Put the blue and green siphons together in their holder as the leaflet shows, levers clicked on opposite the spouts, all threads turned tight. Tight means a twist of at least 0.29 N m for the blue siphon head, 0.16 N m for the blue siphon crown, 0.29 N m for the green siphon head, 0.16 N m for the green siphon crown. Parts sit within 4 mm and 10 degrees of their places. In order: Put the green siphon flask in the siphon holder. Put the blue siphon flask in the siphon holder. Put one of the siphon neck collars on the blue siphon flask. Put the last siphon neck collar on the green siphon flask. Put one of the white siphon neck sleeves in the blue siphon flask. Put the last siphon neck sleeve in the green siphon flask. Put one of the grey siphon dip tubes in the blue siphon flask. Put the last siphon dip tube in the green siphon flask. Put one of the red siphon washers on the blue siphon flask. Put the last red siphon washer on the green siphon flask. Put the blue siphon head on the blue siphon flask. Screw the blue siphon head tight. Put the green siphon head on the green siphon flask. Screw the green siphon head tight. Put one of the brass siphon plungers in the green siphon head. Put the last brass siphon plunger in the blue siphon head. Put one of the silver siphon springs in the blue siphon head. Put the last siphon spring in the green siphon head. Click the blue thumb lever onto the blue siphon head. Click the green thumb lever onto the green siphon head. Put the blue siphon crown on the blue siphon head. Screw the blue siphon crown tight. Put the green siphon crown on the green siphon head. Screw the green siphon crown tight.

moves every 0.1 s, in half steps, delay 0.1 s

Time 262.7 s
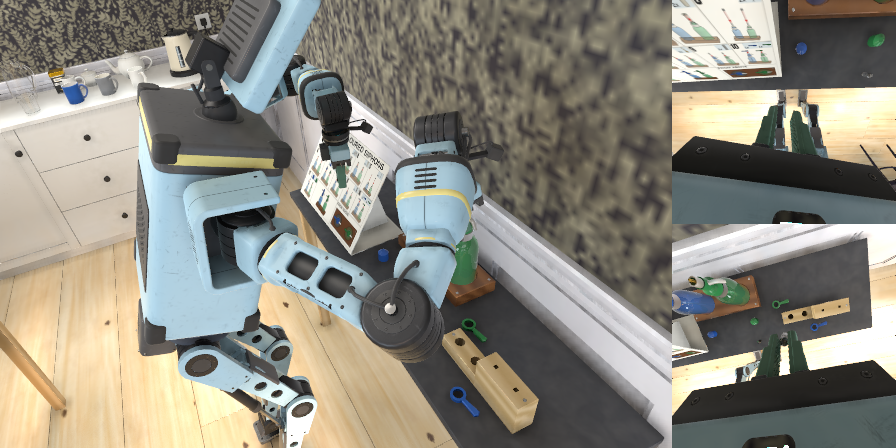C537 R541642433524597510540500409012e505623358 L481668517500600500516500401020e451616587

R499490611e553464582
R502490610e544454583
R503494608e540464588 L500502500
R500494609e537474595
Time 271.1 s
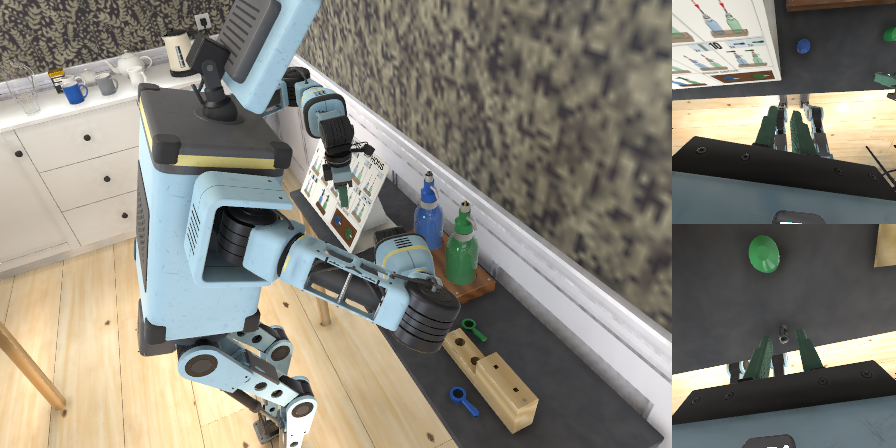C537 R508727457500600500540500408027e516650383 L481683516500600500513500401020e451624587

hold
hold
hold
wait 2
R500484500
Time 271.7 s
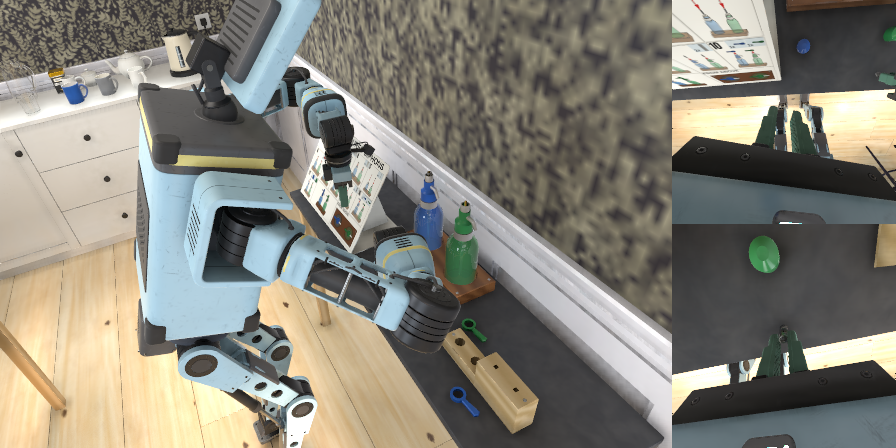C537 R508726457500600500540500408012e516650383 L481683517500600500513500401020e451624587

R502464501
R505434502
R510412507e512456497
R519398511e514448502
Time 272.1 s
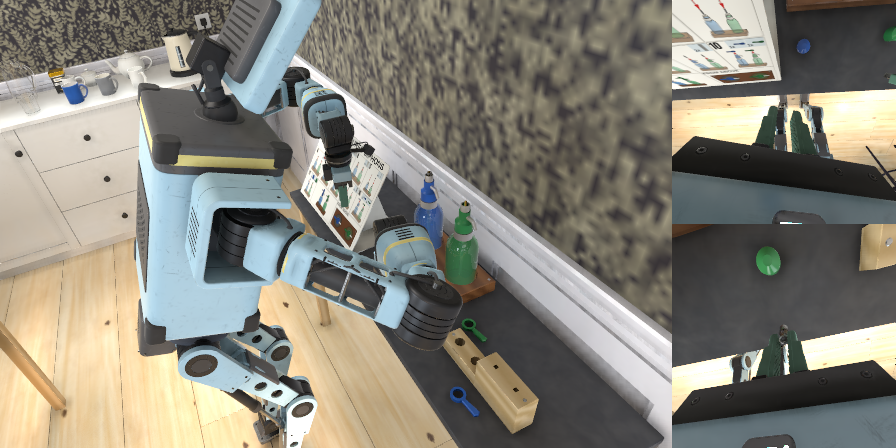C537 R509716457500600500540500408012e517647382 L481683516500600500513500401020e451624587

R526394516e515448506
R535396520e515450511
R542398523
R548402525
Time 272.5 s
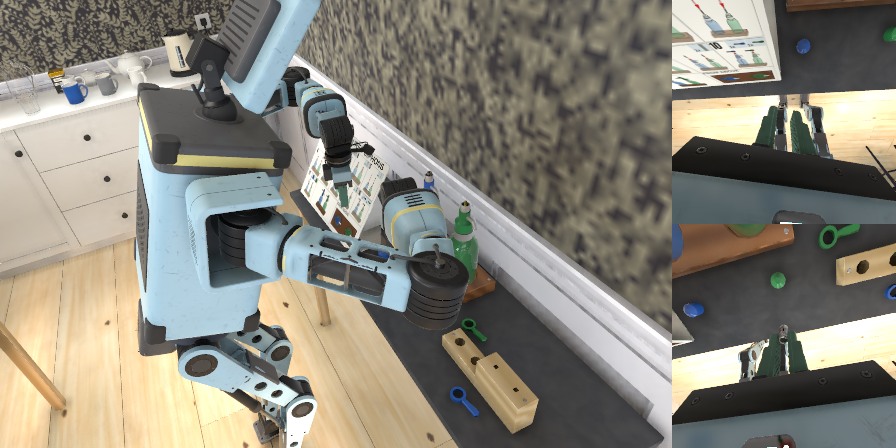C537 R515694461500600500540500409012e520635383 L481683516500600500513500401020e451624587

R552404530
R556408531
R560410533
R562412534502500501500e512454542
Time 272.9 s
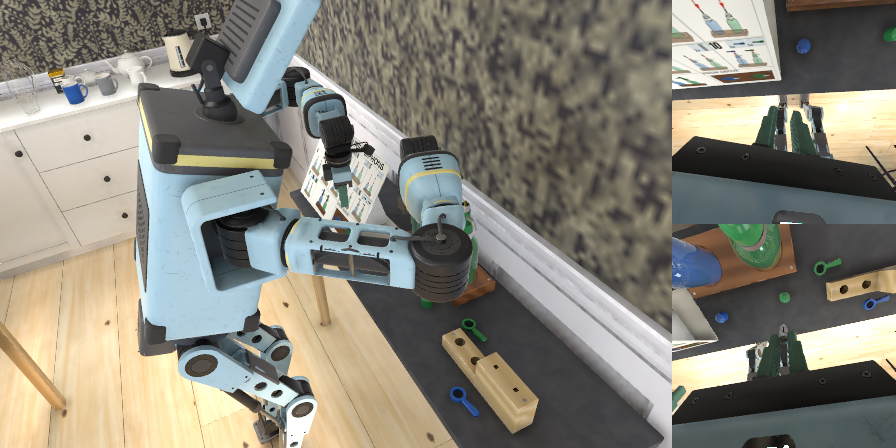C537 R527673467500600499540499409012e523627389 L481683516500600500513500401020e451624587

R563416534
R568418534500500500500
R570424535
R571430538
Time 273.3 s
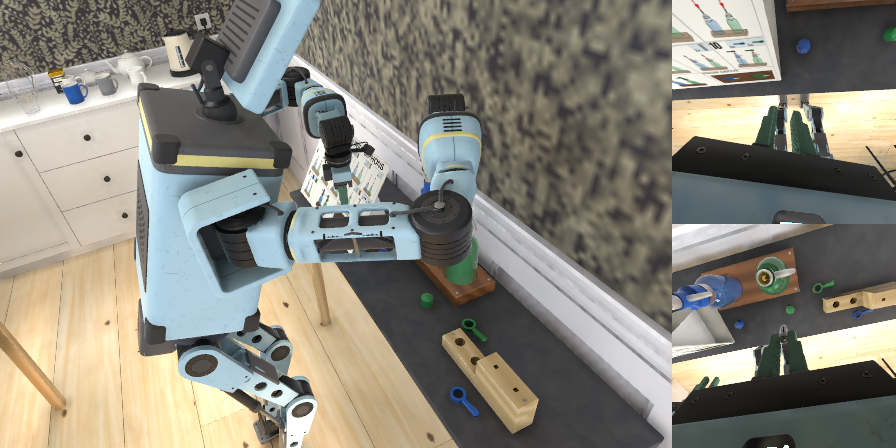C537 R540655475499600500541500409012e525618399 L481683516500600500513500401020e451624587

R569446537e501456562
R555486529e499466543
R539518520e501490529
R520536509e502512510
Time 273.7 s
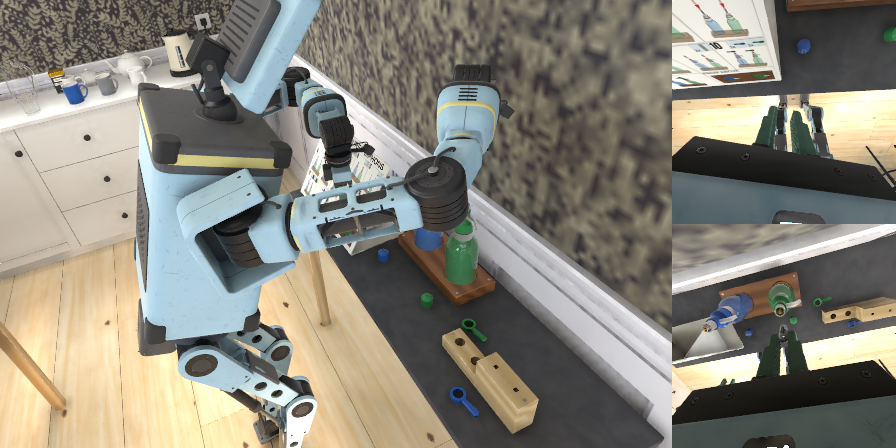C537 R553647482499600499541500409012e525609411 L481683517500600500513500401020e451624587

R507532503e502512501
R502520501
R500508500
hold
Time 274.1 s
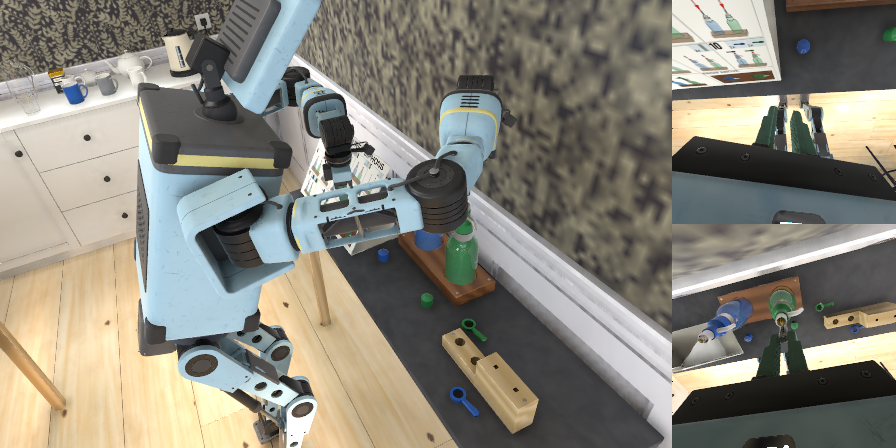C537 R555652483500600500541500409012e526611413 L481683516500600500513500401020e451624587

hold
hold
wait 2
R498512504
R497524507
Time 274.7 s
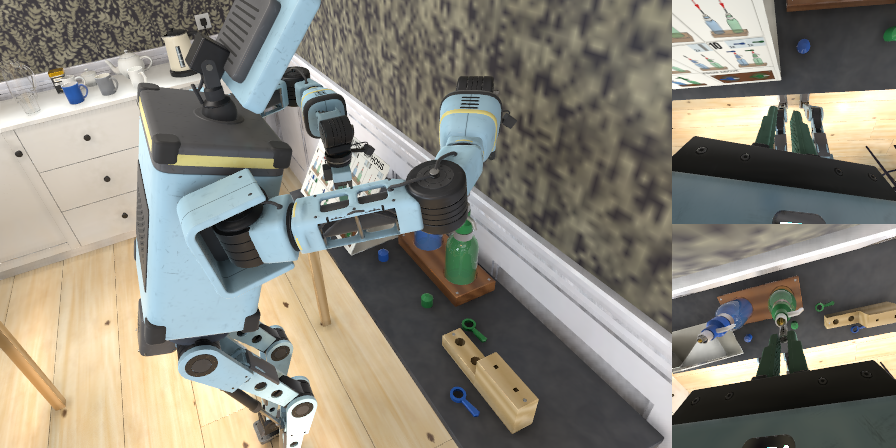C537 R555653483500600500540500409012e526612412 L481683517500600500513500401020e451624587

R498528505
R499524502
R500524500
R500524500
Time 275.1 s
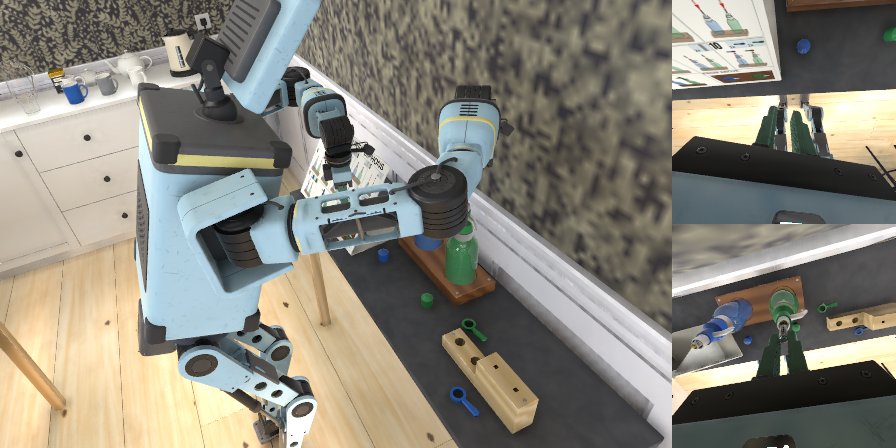C537 R555658484500600500541500409012e526614413 L481683517500600500513500401020e451624587

R500530500
R500536500
R500534500
R500524500
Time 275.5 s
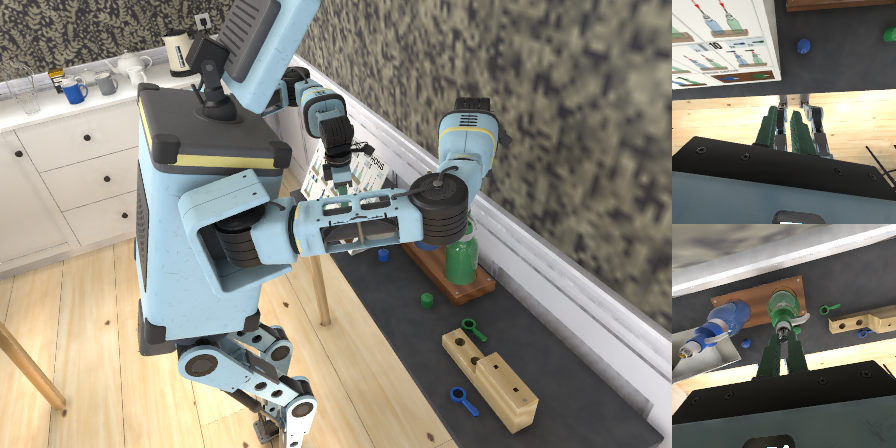C537 R555665484500600500540500409012e526618412 L481683517500600500513500401020e451624587

hold
R498504499
hold
R500502500
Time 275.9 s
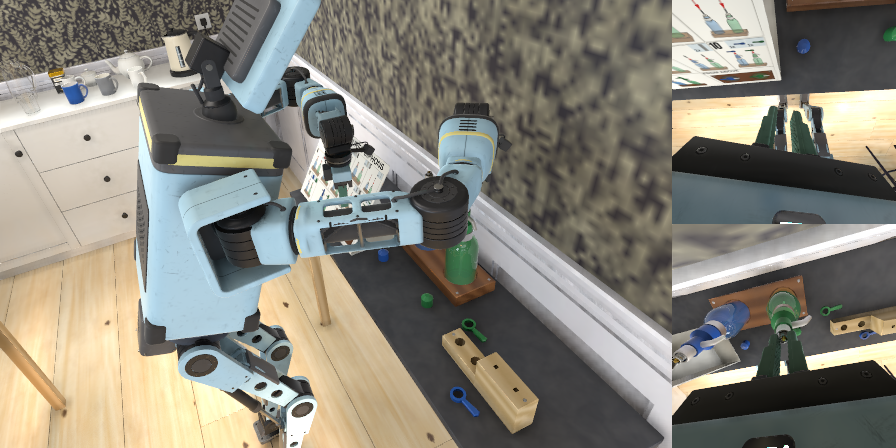C537 R555667484500600500541500409012e526619412 L481683517500600500513500401020e451624587

R500502500499500502516
hold
hold
hold
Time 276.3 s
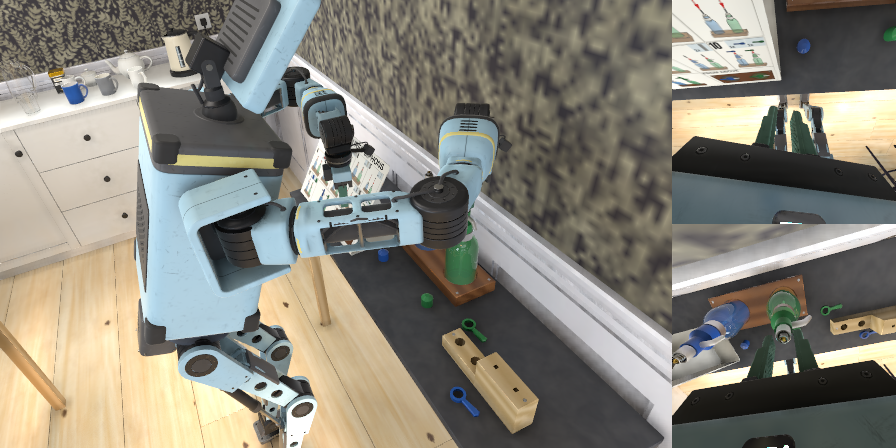C537 R555668484499600500540500409028e526619412 L481683517500600500513500401020e451624587

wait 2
R500484500
R499468497
R495458481501504498500
R490460454501506498526e496476455
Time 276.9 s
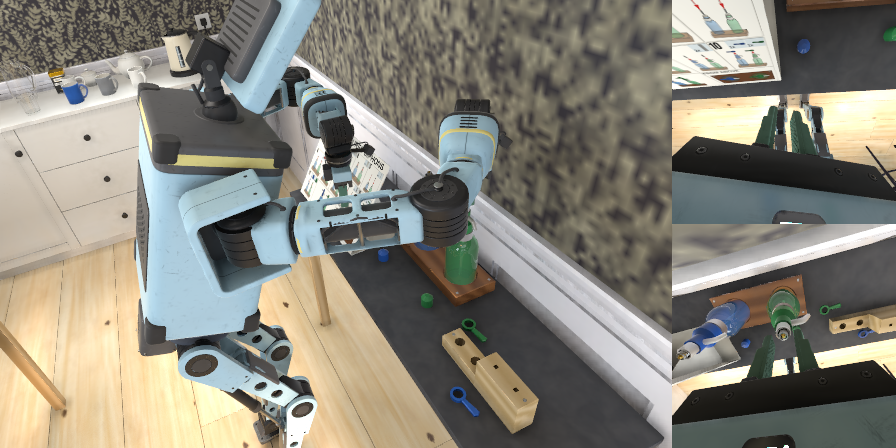C537 R555664484499600500541500409028e526618412 L481683517500600500513500401020e451624587

R485486426501512498500
R480520406502520496500
R477544398502524496500
R478550401502524496500
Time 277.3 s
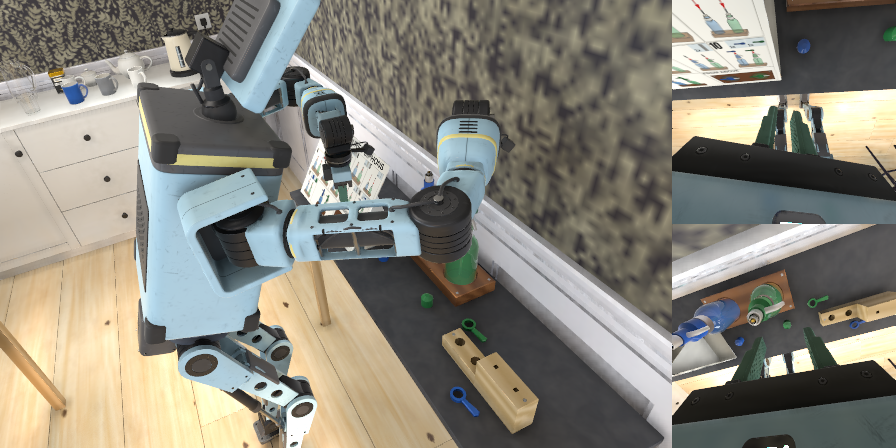C537 R551662469502600500532500405054e524617396 L481683517500600500513500401020e451624587

R478556405499526497500
R480560406499526497500
R480560406500524496500e455516414
R479562408500524496500
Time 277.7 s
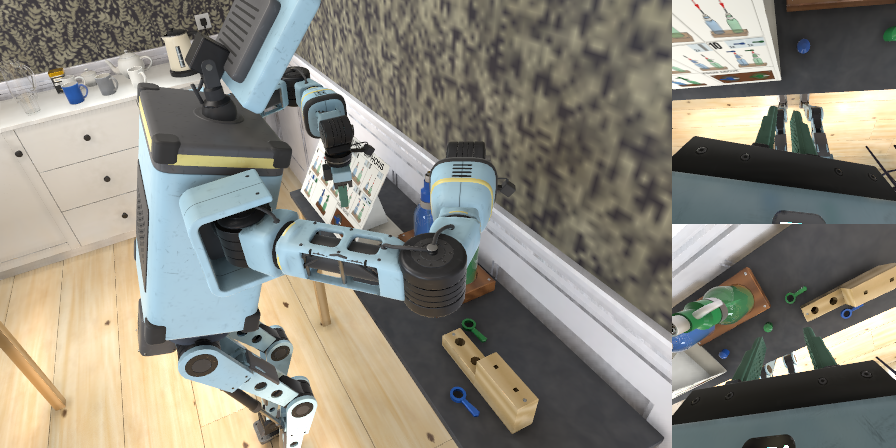C537 R547674448505600500513500401054e517623375 L481683517500600500513500401020e451624587

R479564408500526496500
R480564411500524496500
R480566411500524496500
R481568413500526496500
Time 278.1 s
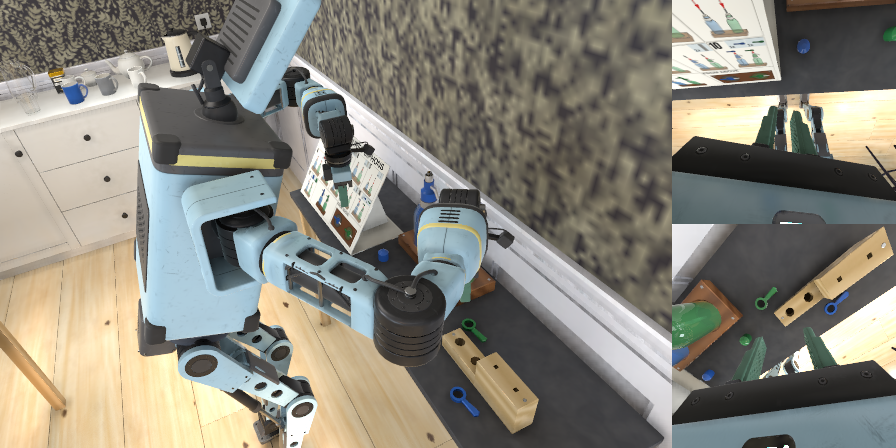C537 R543687428508600499495500400054e506626359 L481683516500600500513500401020e451624587

R481572413498526495500
R481576415497524497500
R483580420499524497500
R486584428500522496500
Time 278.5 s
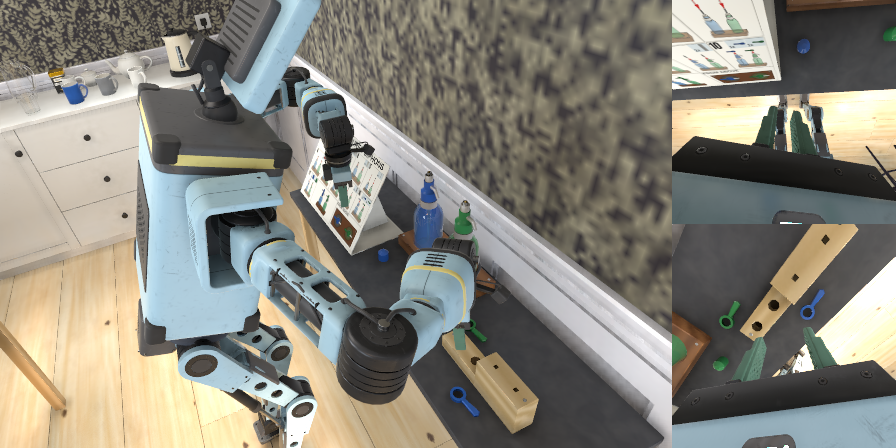C537 R539703410511599497476500403054e494628348 L481683516500600500513500401020e451624587

R488584447498516495500
R490578463499510497500
R495558482
R501536494500502500500
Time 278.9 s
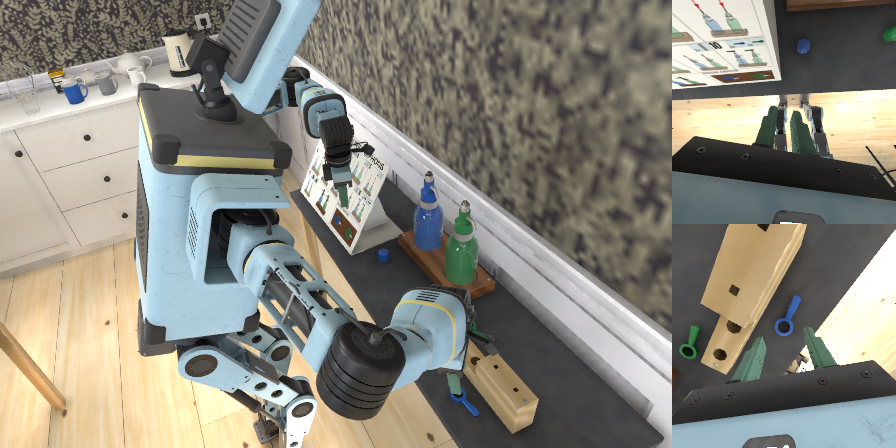C537 R536721398513599495464500407054e490630345 L481683516500600500513500401020e451624587

R500520500
R500510500
hold
hold
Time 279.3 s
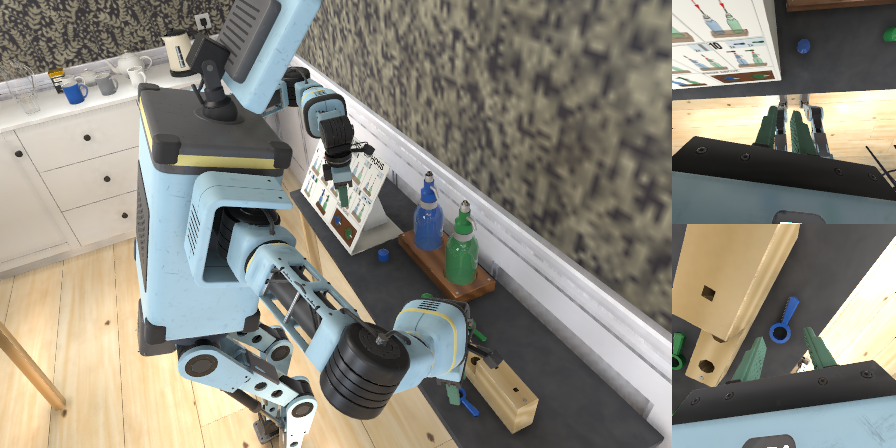C537 R537726397513599495463500407054e491632346 L481683517500600500513500401020e451624587

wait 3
R501506503
R501516507
R500526509
R501532507e518508514
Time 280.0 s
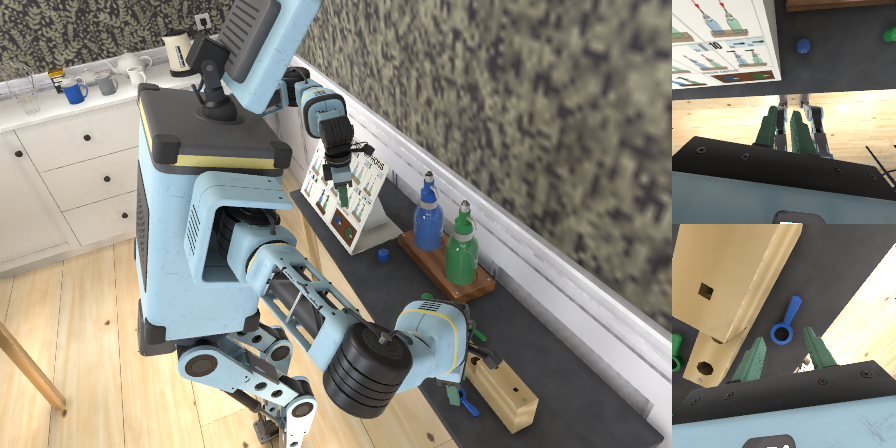C537 R537729398513599495463500407054e492633347 L481683516500600500513500401020e451624587

R500526504500498500500
R501516503
R497510501 L500500500
R500506500
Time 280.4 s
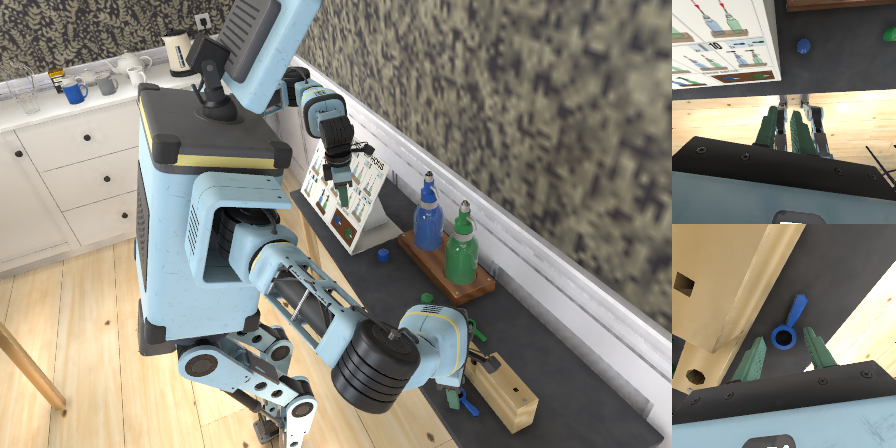C537 R537734399513599495464500407054e494634349 L481683517500600500513500401020e451624587

hold
hold
R500500500500500500460
R500500500500500500460
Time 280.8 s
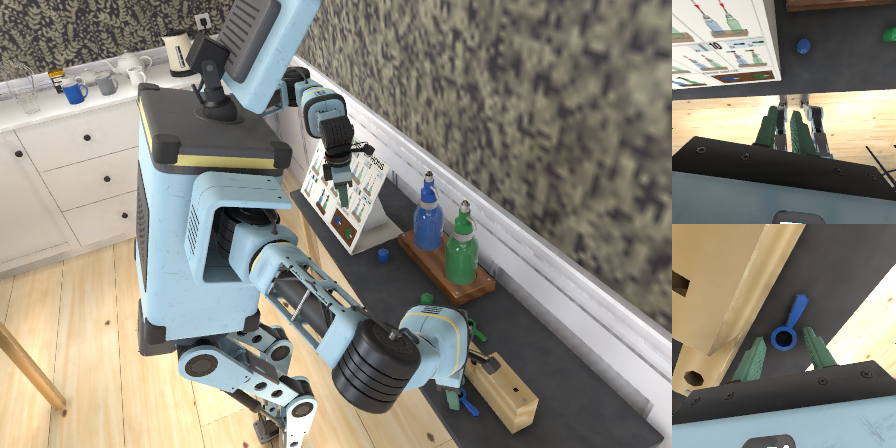C537 R537734399513599495464500407052e495635349 L481683517500600500513500401020e451624587

R500500500500500500460
R500500500500500500468
hold
hold
R500486500
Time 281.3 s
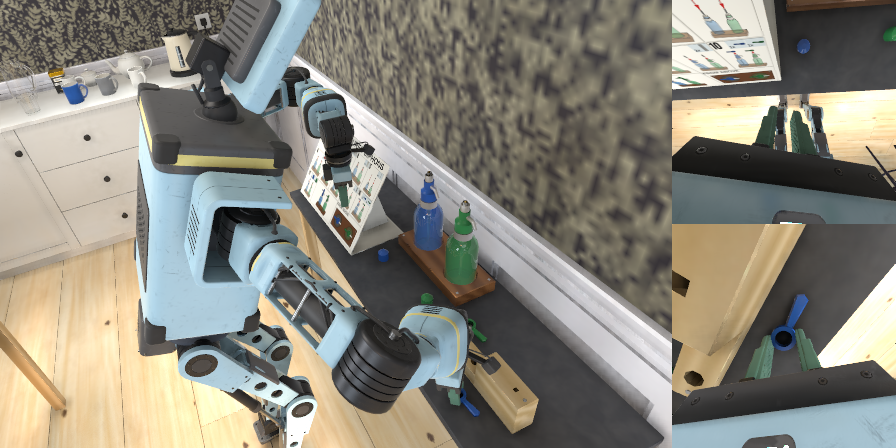C537 R537734399513599495464500407031e495635349 L481683517500600500513500401020e451624587

R499466502
R499436508500492500500
R495414515500480500500
R492404529500464500500
